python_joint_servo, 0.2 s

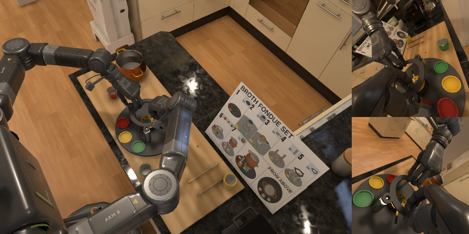R joints 89 4 -95 54 127 -63 -64, 515 98 134, 1 5 -100, -23 97 4, 12, tips 14 33 124, 23 58 124, 6 62 125, -10 43 56, -22 41 51. L joints 76 63 -78 106 97 -53 -23, 454 211 133, 3 -4 -100, -49 87 -5, 31, tips 16 -24 124, 24 -71 126, 7 -69 125, -10 -43 56, -22 -42 51. Torso joints 388. Base. Camera 244 -437 1074, 30 45 -84, 84 -55 0
right.servo_j([1.552, 0.073, -1.660, 0.936, 2.209, -1.102, -1.119])
right.gripper.move(0.012)
right.move_thumb(0.014, 0.033, 0.124)
right.move_index(0.023, 0.058, 0.124)
right.move_middle(0.006, 0.062, 0.125)
right.move_ring(-0.010, 0.043, 0.056)
right.move_little(-0.022, 0.041, 0.051)
left.servo_j([1.319, 1.096, -1.361, 1.857, 1.693, -0.934, -0.393])
left.gripper.move(0.031)
left.move_thumb(0.016, -0.024, 0.124)
left.move_index(0.024, -0.071, 0.126)
left.move_middle(0.007, -0.069, 0.125)
left.move_ring(-0.010, -0.043, 0.056)
left.move_little(-0.022, -0.042, 0.051)
torso.move(0.388)
base.move(0.000, 0.000, 0.000)

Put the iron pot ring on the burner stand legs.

right.servo_j([1.536, 0.075, -1.660, 0.936, 2.200, -1.092, -1.125])
right.gripper.move(0.000)
right.move_thumb(0.016, 0.046, 0.121)
right.move_index(0.023, 0.054, 0.123)
right.move_middle(0.006, 0.054, 0.122)
right.move_ring(-0.011, 0.043, 0.056)
right.move_little(-0.021, 0.041, 0.051)
left.servo_j([1.302, 1.094, -1.365, 1.854, 1.686, -0.918, -0.404])
left.gripper.move(0.016)
left.move_thumb(0.016, -0.036, 0.121)
left.move_index(0.023, -0.064, 0.124)
left.move_middle(0.006, -0.064, 0.124)
left.move_ring(-0.010, -0.043, 0.055)
